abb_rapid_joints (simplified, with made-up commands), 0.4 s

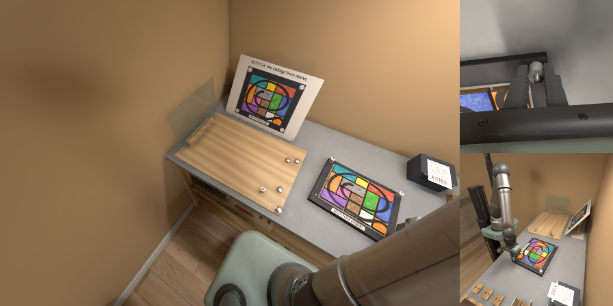R joints 16 28 -25 127 24 29 38, 356 -240 37, 0 0 -100, -99 13 0, 17. Torso joints 510. Base. Camera -6 188 690, 49 30 -82, 53 -85 0
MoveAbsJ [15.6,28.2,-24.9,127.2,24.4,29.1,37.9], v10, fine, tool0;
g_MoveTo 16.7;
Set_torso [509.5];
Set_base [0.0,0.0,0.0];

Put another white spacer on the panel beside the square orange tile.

MoveAbsJ [15.5,28.1,-24.9,127.2,24.3,29.2,37.9], v10, fine, tool0;
g_MoveTo 31.7;
Set_base [0.0,0.1,0.0];
